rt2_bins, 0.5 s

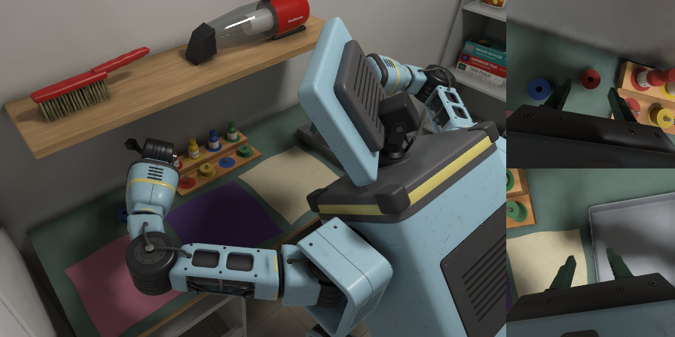R 542 -186 114, 31 3 -95, 9 -100 0, 57. L 697 350 60, 50 2 -86, 5 -100 1, 68. Base. Camera -160 636 881, 59 -46 -67, -62 -78 -1

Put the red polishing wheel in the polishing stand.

0 128 128 128 128 128 128 122 142 128 104 131 129 128 105 128 128 128
